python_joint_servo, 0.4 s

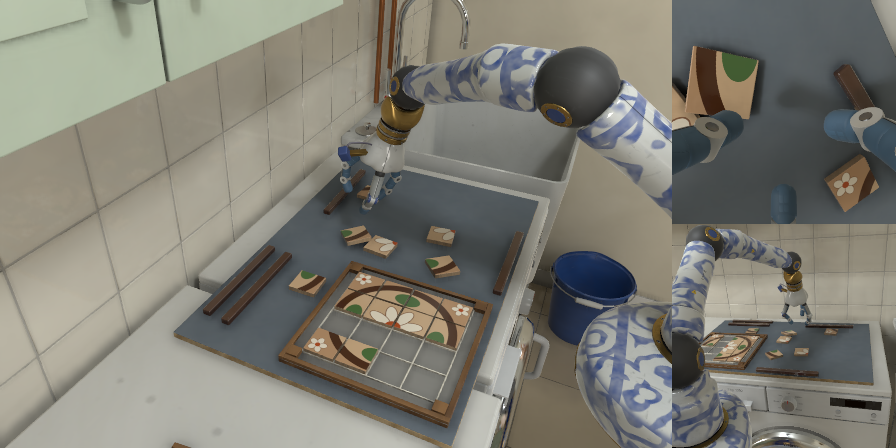R joints -16 51 -48 79 51 53 22, 673 -122 86, 31 -2 -95, 41 -90 15, 58, tips 0 -37 147, 32 18 147, -32 18 147. Torso joints 517. Base. Camera 307 768 651, 36 -75 -55, -90 -44 2
arm.servo_j([-0.271, 0.883, -0.836, 1.372, 0.882, 0.924, 0.380])
arm.gripper.move(0.058)
arm.move_thumb(0.000, -0.037, 0.147)
arm.move_index(0.032, 0.018, 0.147)
arm.move_middle(-0.032, 0.018, 0.147)
torso.move(0.517)
base.move(0.000, 0.000, 0.000)

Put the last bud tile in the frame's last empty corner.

arm.servo_j([0.029, 1.073, -0.782, 0.962, 0.886, 1.071, 0.400])
arm.move_thumb(0.000, -0.036, 0.147)
arm.move_index(0.031, 0.018, 0.147)
